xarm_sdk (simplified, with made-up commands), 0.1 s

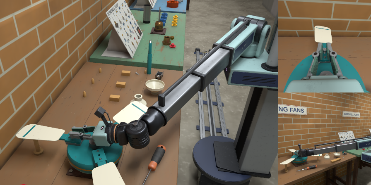R 744 734 1000, 98 -9 -19, -7 -99 8, 11. Base. Camera 438 1365 1601, 11 -83 -54, -99 -15 2
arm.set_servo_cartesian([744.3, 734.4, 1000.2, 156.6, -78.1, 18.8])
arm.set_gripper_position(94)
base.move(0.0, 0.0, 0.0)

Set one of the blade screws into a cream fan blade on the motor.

arm.set_servo_cartesian([744.3, 734.4, 998.0, 156.8, -78.2, 18.6])
arm.set_gripper_position(3)
base.move(0.0, -0.2, 0.0)
